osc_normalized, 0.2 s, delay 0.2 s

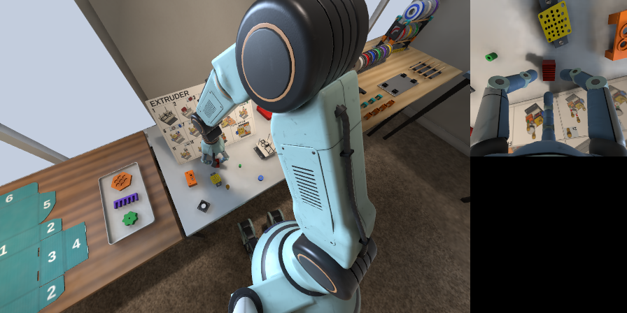R 383 173 831, 0 0 -100, 64 77 0, 43, tips 0 -29 147, 26 15 146, -26 15 146. Base. Head -17 61. Camera 38 191 1450, 46 -14 -88, -30 -95 0

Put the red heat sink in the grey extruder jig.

[0.002, 0.001, -0.008, 0.000, 0.000, 0.000, 0.39, 0.000, 0.000, 0.000, 0.000, 0.000, 0.000, 0.000, 0.000, 0.000, 0.000, 0.000, 0.000, 0.000, 0.000]
